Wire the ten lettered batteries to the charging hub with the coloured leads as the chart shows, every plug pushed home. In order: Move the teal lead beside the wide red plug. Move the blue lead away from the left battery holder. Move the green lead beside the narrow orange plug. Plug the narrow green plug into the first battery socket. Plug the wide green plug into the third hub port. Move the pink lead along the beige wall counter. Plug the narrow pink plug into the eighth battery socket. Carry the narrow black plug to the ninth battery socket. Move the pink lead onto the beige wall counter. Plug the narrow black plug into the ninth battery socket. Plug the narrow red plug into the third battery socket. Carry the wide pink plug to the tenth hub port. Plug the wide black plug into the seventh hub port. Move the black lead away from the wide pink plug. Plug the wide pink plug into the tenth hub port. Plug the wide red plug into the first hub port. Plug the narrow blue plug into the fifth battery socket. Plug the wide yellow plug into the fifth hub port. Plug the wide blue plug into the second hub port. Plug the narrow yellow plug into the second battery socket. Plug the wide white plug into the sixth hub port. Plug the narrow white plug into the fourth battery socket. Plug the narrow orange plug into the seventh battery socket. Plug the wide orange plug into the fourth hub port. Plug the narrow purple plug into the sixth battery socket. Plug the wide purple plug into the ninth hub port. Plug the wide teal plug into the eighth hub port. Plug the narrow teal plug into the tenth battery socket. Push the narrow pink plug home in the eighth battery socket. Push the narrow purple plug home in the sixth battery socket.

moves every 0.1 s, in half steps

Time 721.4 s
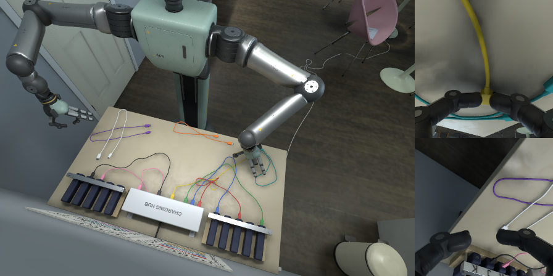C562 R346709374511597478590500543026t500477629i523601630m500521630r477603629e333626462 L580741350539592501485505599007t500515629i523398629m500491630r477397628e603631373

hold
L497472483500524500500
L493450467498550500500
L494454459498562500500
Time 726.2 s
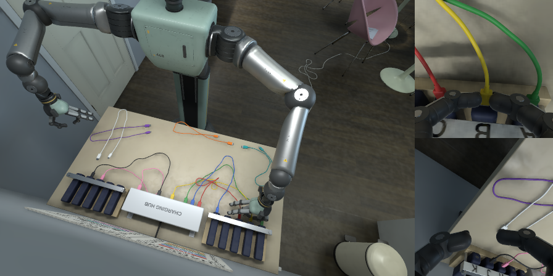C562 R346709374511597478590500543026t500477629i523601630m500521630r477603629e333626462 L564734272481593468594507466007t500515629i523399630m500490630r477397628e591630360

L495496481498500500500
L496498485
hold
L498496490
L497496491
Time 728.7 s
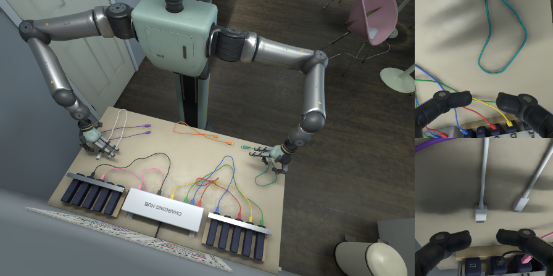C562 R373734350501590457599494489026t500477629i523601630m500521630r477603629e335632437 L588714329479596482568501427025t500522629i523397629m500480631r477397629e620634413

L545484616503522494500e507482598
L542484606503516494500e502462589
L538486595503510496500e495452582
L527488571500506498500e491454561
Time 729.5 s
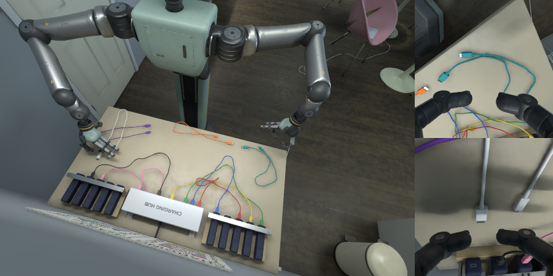C562 R373734350501590457599494489026t500477629i523601630m500521630r477603629e335632436 L600710359480597486558499418025t500522629i523397629m500480631r477397629e619623441

hold
hold
hold
R498498502
R496498501 L497498504
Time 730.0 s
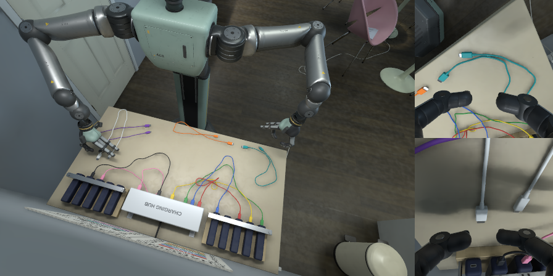C562 R373734350501590457599494489026t500477629i523601630m500521630r477603629e335632436 L600710359480597486558500418025t500522629i523397629m500480631r477397629e619623440

hold
hold
hold
R502514500
R504528501
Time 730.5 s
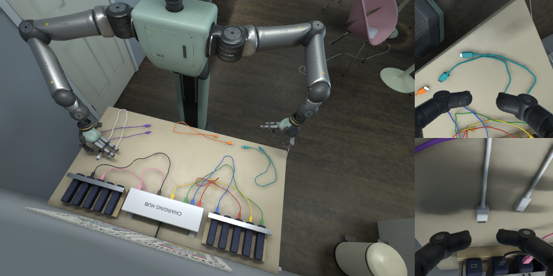C562 R372735350501590457599494489026t500477629i523601630m500521630r477603629e335632436 L600710359480597486558500418025t500522629i523397629m500480631r477397629e619623441

R504534501 L500498502
R502534500
R500526500
R500514502
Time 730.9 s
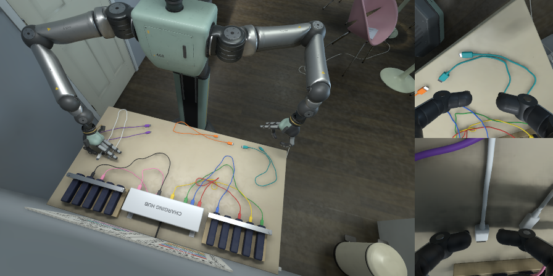C562 R373742349501590457599494489026t500477629i523601630m500521630r477603629e336636434 L600710359480597486558500418025t500522629i523397629m500480631r477397629e619623441

R500506502
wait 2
Rt500501500m500499500
Rt500505500m500495500
R497498504
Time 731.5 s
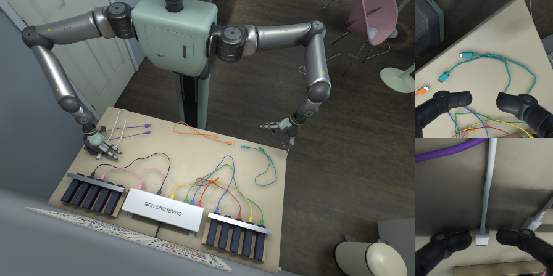C562 R373743349501590457599494489024t500478629i523601630m500520630r477603629e336636433 L600710359480597486558500418025t500522629i523397629m500480631r477397629e619623441

Rm500495500
Rt500503500m500495500
Rt500503500m500495500
Rt500503500m500495500
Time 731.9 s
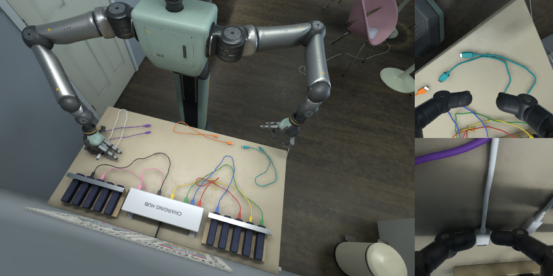C562 R373743349501590457599494489014t500483629i523601630m500514630r477603629e336636434 L600710359480597486558500418025t500522629i523397629m500480631r477397629e619623441

Rt500504499m500498500
Rt500502498i500501499m500495497r500499501
Rt500509494i500498501m500485490r500497503
Rt500515489i500495504m500476482r500494506
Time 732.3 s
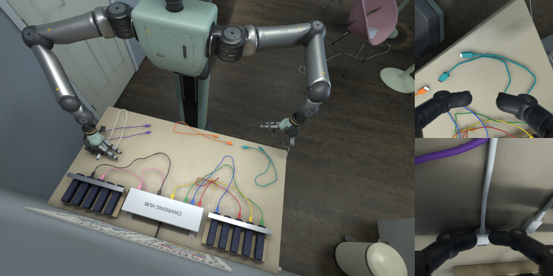C562 R373743349501590457599494489011t500484629i523600631m500512630r477602629e336636434 L600710359480597486558500418025t500522629i523397629m500480631r477397629e619623441

R500500502t500516489i500493506m500475481r500493506
Rt500518488i500493506m500473481r500492506
Ri500493506r500493505
Ri500492506r500494504
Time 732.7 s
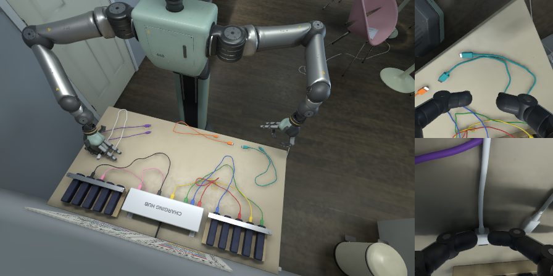C562 R373743349502590457599493490010t500484630i523597634m500511630r477591638e336636434 L600710359480597486558500418025t500522629i523397629m500480631r477397629e619623441

hold
hold
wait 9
R496500501
hold
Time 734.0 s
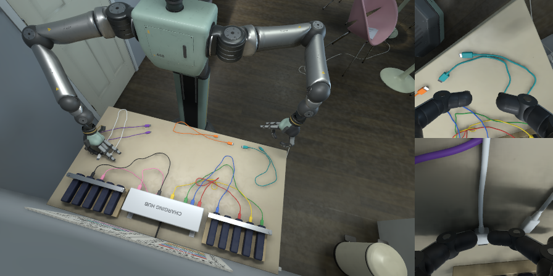C562 R373743349502590457599493490010t500484630i523596635m500511630r477585643e336636434 L600710359480597486558500418025t500522629i523397629m500480631r477397629e619623441

R498498502
R498498502
R496498501
hold
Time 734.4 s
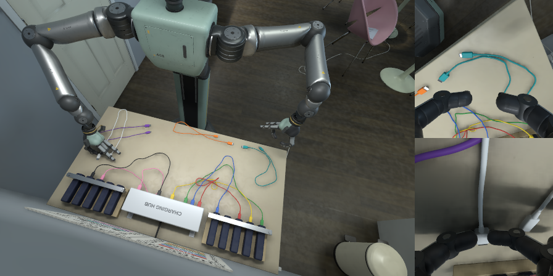C562 R373742349502590457599493489010t500484630i523594636m500511630r477585643e336636434 L600710359480597486558500418025t500522629i523397629m500480631r477397629e619623441

R498498502
hold
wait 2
Rt500519486i500509492r500507496
Ri500513489
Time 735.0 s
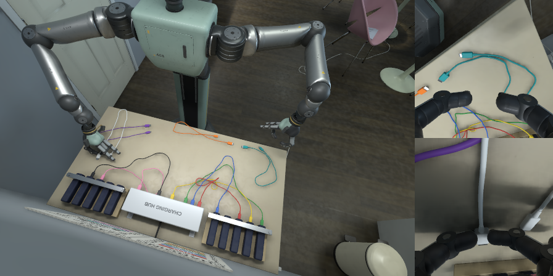C562 R373742349501590457599493489010t500484630i523596635m500511630r477587641e336636434 L600710359480597486558500418025t500522629i523397629m500480631r477397629e619623441

Ri500514488r500507495
Ri500505495r500508494
Ri500499501r500510492
Rr500510491
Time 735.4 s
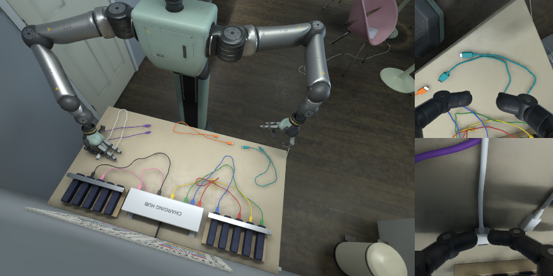C562 R373742349501590457599494489010t500484630i523602630m500511631r477597634e336636434 L600710359480597486558500418025t500522629i523397629m500480631r477397629e619623441

Ri500499501r500508493
hold
hold
R503498517
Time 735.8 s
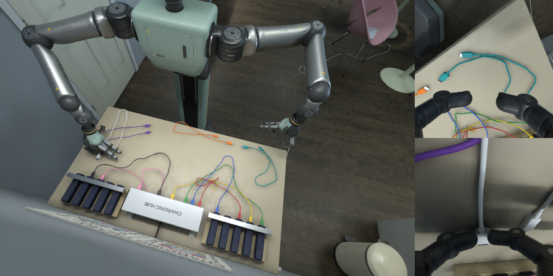C562 R373742350501590457599494489010t500484630i523601630m500511631r477603629e336636434 L600710359480597486558500418025t500522629i523397629m500480631r477397629e619623441

R507492531
R508478540
R508462538
R506452525e492478527
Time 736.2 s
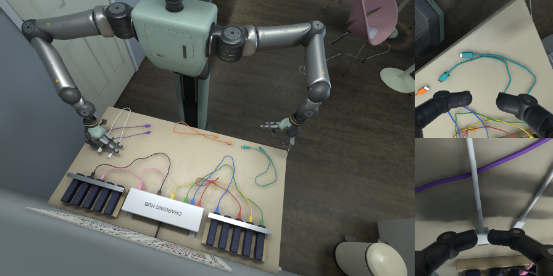C562 R375736357501590457599494489010t500484630i523601630m500511631r477603628e334634441 L600710359480597486558500418025t500522629i523397629m500480631r477397629e619623441

R502452510e498476512
R500460502
R500470500
R500484502
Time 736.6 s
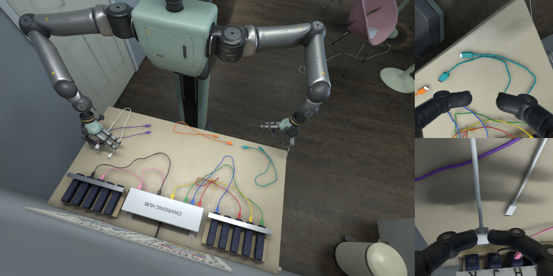C562 R375729358501590457599494489010t500484630i523601630m500511631r477603628e334630443 L600710359480597486558500418025t500522629i523397629m500480631r477397629e619623441

hold
hold
hold
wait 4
R479520503500506500500 L478498484e503486478
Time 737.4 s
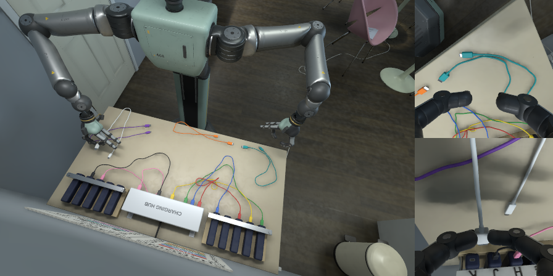C562 R375728358501590457599494489010t500484630i523601630m500511631r477603628e334630444 L600710359480597486558500418025t500522629i523397629m500480631r477397629e619623441

R460536508500516500500 L453500464e507486455
R446528520500524500500 L421502451500500502500
R442508534500530498500 L399502446500496502500
R441494543500534500500 L391502449500496502500
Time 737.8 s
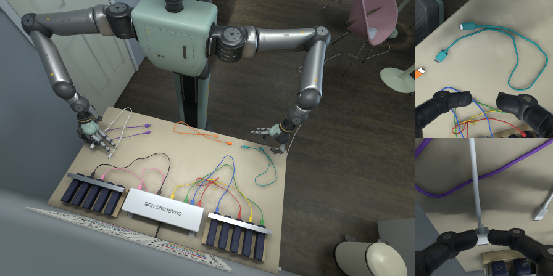C562 R364734361494591458596493473010t500484630i523601630m500511631r477603628e333632449 L585710349480597486559500419025t500522629i523397629m500480631r477397629e620622428

R438488549500534500500 L388502450497494504500
R438488549500536500500 L385502458497494504500
R436488549500538500500 L382500466497494504500
R435490551500540500500 L381500473499492504500
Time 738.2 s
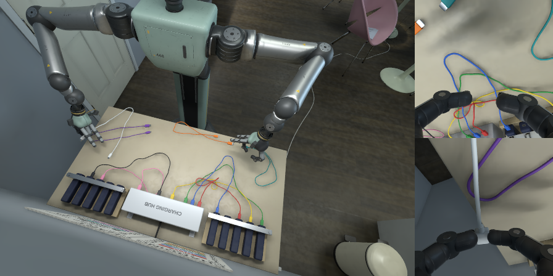C562 R351731372483591461585493448010t500484630i523601630m500511631r477603628e333631461 L560711340479596484562500422025t500522629i523397629m500480631r477397629e619626408

R435492553500542500500 L377500483499492506500
R437494553500542500500 L376500493497492506500
R437496551500542502500 L379500497497492504500
R437498551500544502500 L376500503499492504500e450516393
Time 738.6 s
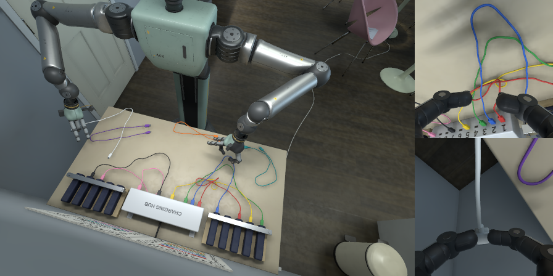C562 R336730384471590468564494424010t500484630i523601630m500511631r477603628e334631470 L533711337478596481567501426025t500522629i523397629m500480631r477397629e612630387

R444498546500540500500 L375500507499490506500e438508393
R467498529500524500500 L379498512497490506500
R490498511 L380498516497492506500
L380498520499490506500
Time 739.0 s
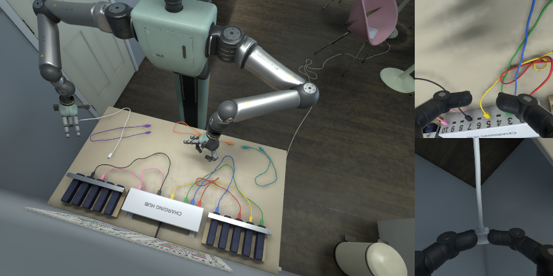C562 R328730390466590474548493413010t500484630i523601630m500511631r477603628e335631474 L506711339476595478572502430025t500522629i523397629m500480631r477397629e595633364

L379500522499490504500e381506403
L377500523497490504500e367480407
L377498523497490506500e361456420
L377500525499492506500e354456439
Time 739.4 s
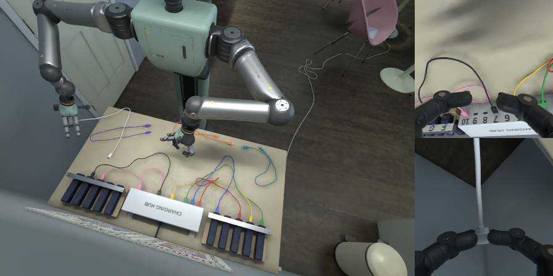C562 R328730390466590474549494413010t500484630i523601630m500511631r477603628e335631474 L479712344475593475577504436025t500522629i523397629m500480631r477397629e566630344

L381502524499492504500e349466454
L383504522497490504500e350472473
L384504520497492506500e358486486
L384508520497492504500
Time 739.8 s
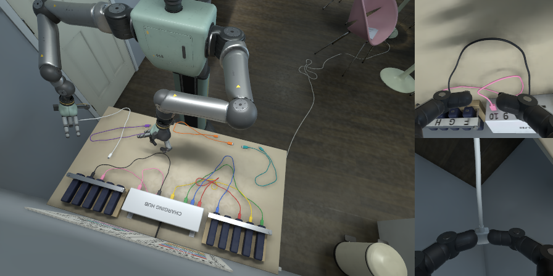C562 R328730390466590474549494413010t500484630i523601630m500511631r477603628e335631474 L452713348474592471581504442025t500522629i523397629m500480631r477397629e533623338

L384510518499492504500
L382514516499494504500
L383518512497494504500
L385524509497494504500
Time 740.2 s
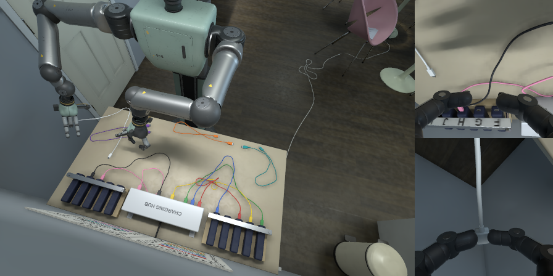C562 R328730390466590474549494413010t500484630i523601630m500511631r477603628e335631474 L426716351475592469584505446025t500522629i523397629m500480631r477397629e506628343

L388528503497494504500e401526541
L387538501497496504500e404532548
L393542498497496504500e413542553
L406542496
